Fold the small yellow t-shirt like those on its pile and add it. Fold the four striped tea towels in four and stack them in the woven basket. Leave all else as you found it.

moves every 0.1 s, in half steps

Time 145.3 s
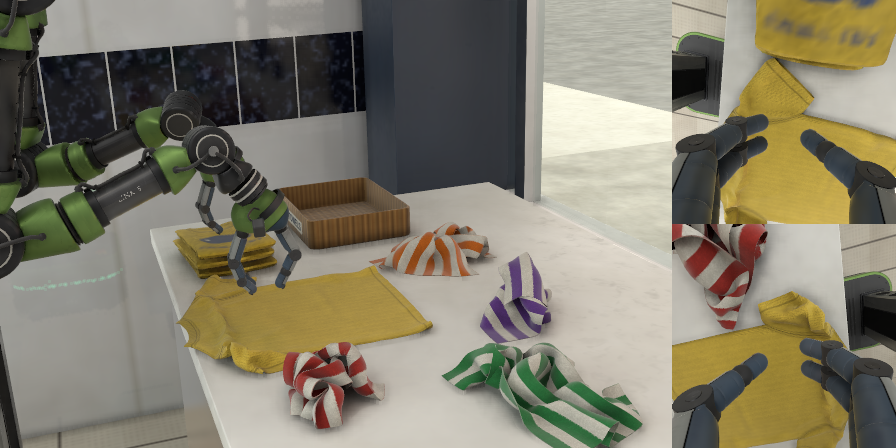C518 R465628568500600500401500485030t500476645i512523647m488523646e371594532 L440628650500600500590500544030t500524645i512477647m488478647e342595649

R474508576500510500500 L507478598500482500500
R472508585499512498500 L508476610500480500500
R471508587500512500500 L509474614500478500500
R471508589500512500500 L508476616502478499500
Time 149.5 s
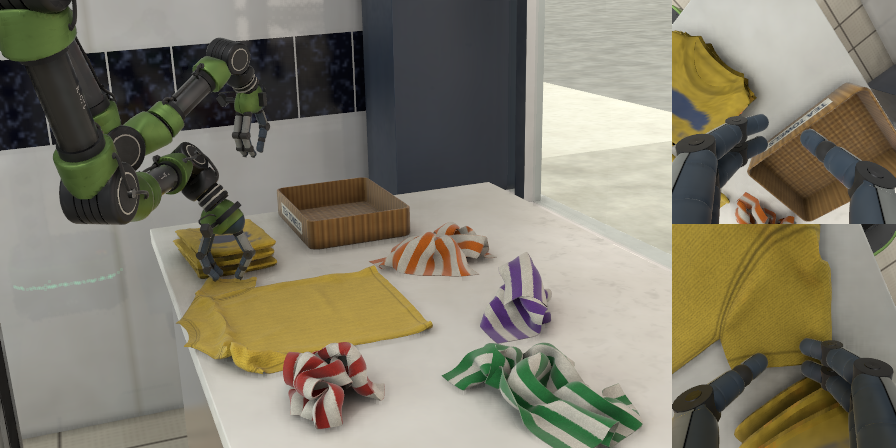C518 R437657655500600500402500522030t500476645i512523647m488523646e400590575 L446611739500600500547500588030t500524645i512477647m488478647e382592668

R499512498
R498514499
R498514499501500502500
R497514497
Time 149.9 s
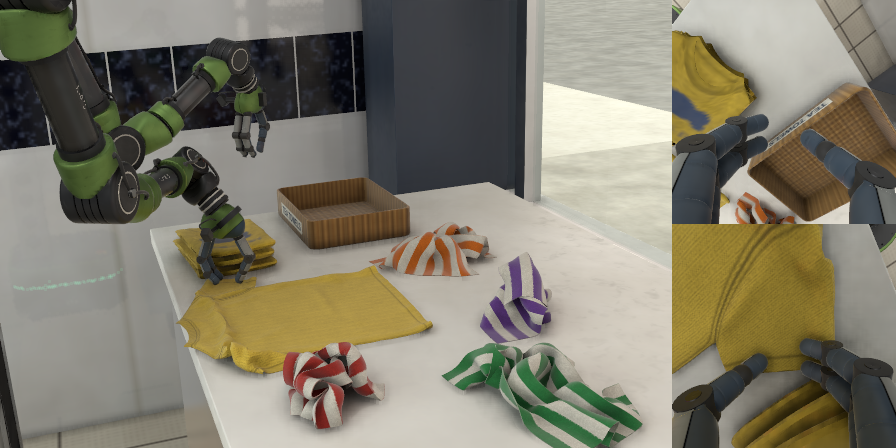C518 R437659655500600500402500522030t500476645i512523646m488523646e401590576 L446611739500600500547500588030t500524645i512477647m488478647e382592668

R499514496
R499498496500500500500
hold
hold
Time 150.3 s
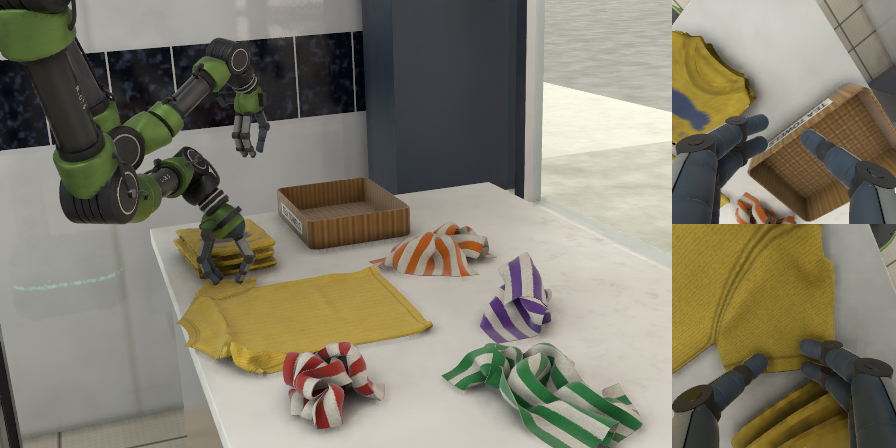C518 R437659655500600500402500522029t500476645i512523646m488522646e401590575 L446611739500600500547500588030t500524645i512477647m488478647e382592668

hold
Ri500501500m500501500
Rm500501501
hold
R499502498t500499500
hold
R499504498m500501500
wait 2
